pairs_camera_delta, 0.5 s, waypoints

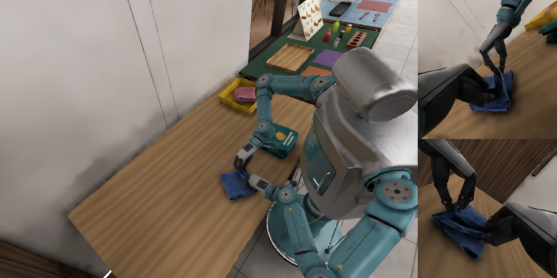R 153 146 1019, -16 83 53, -83 17 -53, 0, tips 15 36 125, 23 50 126, 4 49 125. L 189 211 960, -17 37 91, 76 63 -12, 0, tips 16 -37 125, 20 -53 126, 4 -52 126. Base. Camera 1719, -7 -66 -75

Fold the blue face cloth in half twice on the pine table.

R: position x=+5 y=-3 z=+4 rotation rx=+1.7 ry=+1.1 rz=-1.1 grip=+5 thumb thumb_x=+1 thumb_y=-4 thumb_z=-1 index index_x=-2 index_y=+11 index_z=+1 middle middle_x=+0 middle_y=+14 middle_z=+1 | L: position x=+1 y=+2 z=+0 rotation rx=-0.3 ry=-0.2 rz=+0.1 grip=+1 thumb thumb_x=+1 thumb_y=-17 thumb_z=-6 index index_x=-1 index_y=+14 index_z=-5 middle middle_x=+0 middle_y=+7 middle_z=-4
